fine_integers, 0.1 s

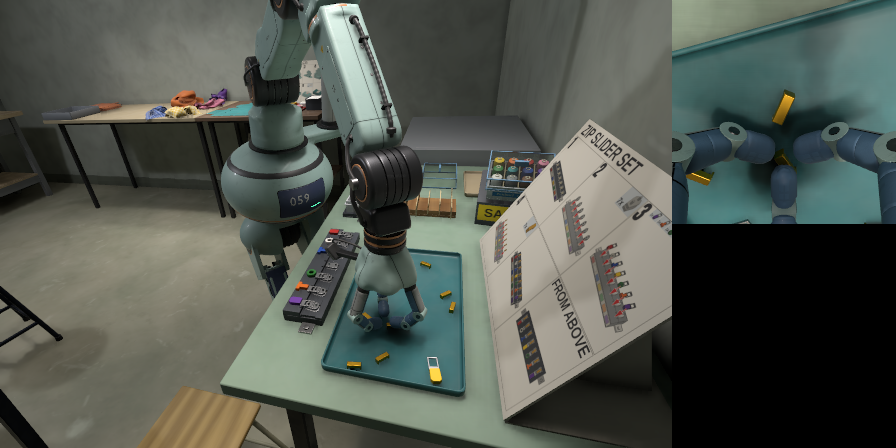R 551 -123 12, 0 -1 -100, 8 100 -1, 15, tips 0 -16 133, 14 8 133, -14 8 132. Base. Camera 878 -403 433, -75 46 -48, 56 82 -8
55098,-12334,1175,-1232,-31366,155,1537,0,-1559,13254,1360,801,13257,-1356,791,13245,0,0,0

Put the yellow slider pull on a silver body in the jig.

54553,-12364,1172,-1232,-31349,161,1558,0,-1587,13224,1302,785,13204,-1407,825,13281,-9,12,-2
